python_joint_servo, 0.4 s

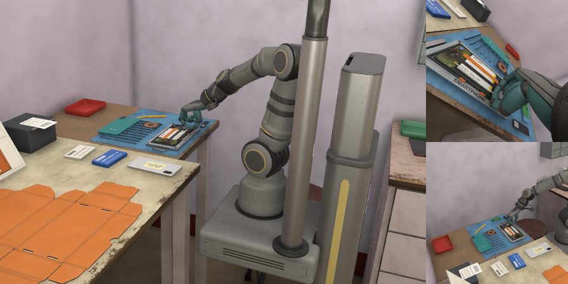R joints 16 -18 -26 136 38 31 -65, 362 -171 20, 12 2 -99, 99 -11 11, 0, tips 15 34 90, 16 43 91, 6 37 57. Torso joints 340. Base. Camera -214 1134 581, 32 -86 -39, -93 -36 3
arm.servo_j([0.280, -0.307, -0.457, 2.367, 0.670, 0.535, -1.138])
arm.gripper.move(0.000)
arm.move_thumb(0.015, 0.034, 0.090)
arm.move_index(0.016, 0.043, 0.091)
arm.move_middle(0.006, 0.037, 0.057)
torso.move(0.340)
base.move(0.000, 0.000, 0.000)

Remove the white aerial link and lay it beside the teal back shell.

arm.servo_j([0.306, -0.330, -0.425, 2.344, 0.618, 0.569, -1.073])
arm.move_thumb(0.016, 0.040, 0.087)
arm.move_index(0.017, 0.038, 0.088)
arm.move_middle(0.006, 0.037, 0.055)
